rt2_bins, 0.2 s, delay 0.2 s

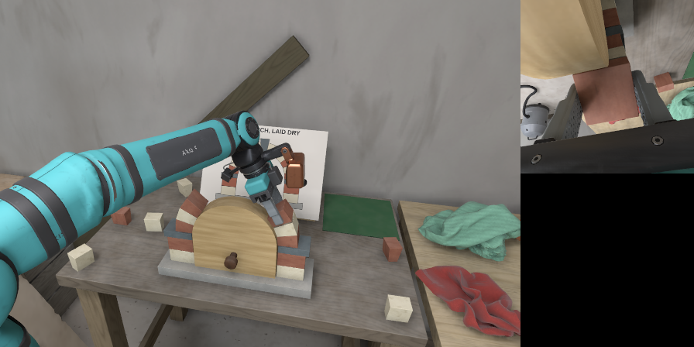R 442 -368 210, -11 -45 -88, 97 -24 0, 50. Base. Camera -253 -265 696, 88 -7 -48, -7 -100 2

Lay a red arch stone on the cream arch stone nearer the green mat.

0 128 128 128 128 128 128 161 128 128 128
